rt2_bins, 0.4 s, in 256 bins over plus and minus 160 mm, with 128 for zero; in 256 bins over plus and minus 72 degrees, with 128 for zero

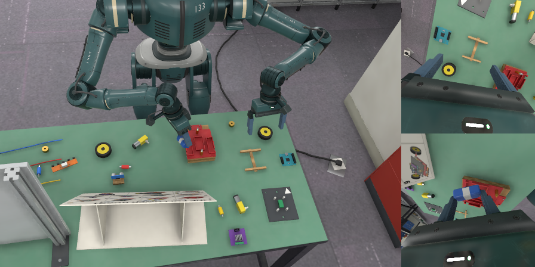R 425 -17 114, 22 30 -93, -90 -30 -31, 55. L 442 272 155, 31 4 -95, 9 -100 -1, 110. Base. Camera 1108 -184 1194, -53 17 -83, 17 98 9

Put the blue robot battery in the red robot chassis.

0 115 167 112 166 164 116 151 128 128 128 128 128 128 0 128 128 128
